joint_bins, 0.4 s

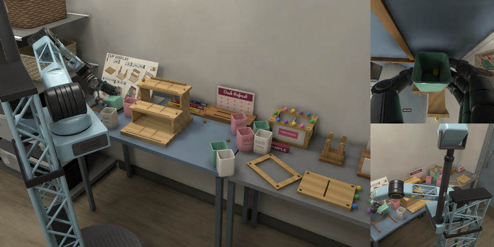R joints -87 74 -30 68 -7 76 45, 421 602 56, 35 -66 -66, 89 46 1, 66, tips 0 -47 176, 30 42 178, 0 42 178, -30 42 178. Torso joints 599. Base. Camera -137 -1249 1020, 43 74 -52, 85 -52 -3

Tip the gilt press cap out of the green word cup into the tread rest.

126 140 124 114 121 146 130 85 128 128 128 128 128 128 128 128 128 128 128 128 128 128 128 128
